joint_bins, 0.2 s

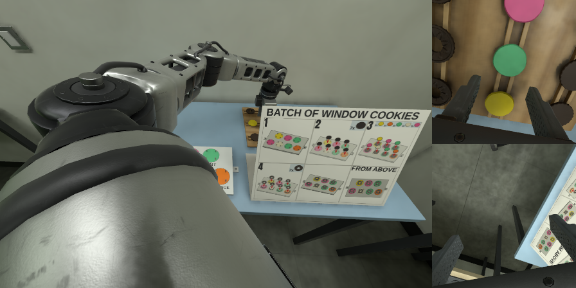R joints 111 42 -66 116 -57 115 -95, 305 -152 400, 0 0 -100, 0 100 0, 110. L joints 78 44 -96 51 -87 74 -27, 547 400 43, -1 0 -100, -57 -82 1, 58. Torso joints 482. Base. Head 57 50. Camera 82 65 500, 35 54 -77, 84 -54 0

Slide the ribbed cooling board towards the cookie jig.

128 128 128 128 128 128 128 255 123 126 128 124 128 124 126 135 128 128 128 128 128 128
